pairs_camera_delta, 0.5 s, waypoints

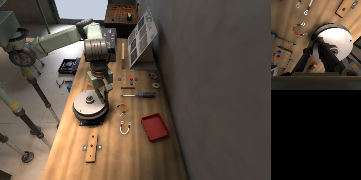R -144 32 664, -6 68 73, -84 35 -40, 14. Camera 636, 7 -68 -73

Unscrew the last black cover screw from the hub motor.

position x=+7 y=+1 z=+0 rotation rx=-4.2 ry=+46.9 rz=+50.1
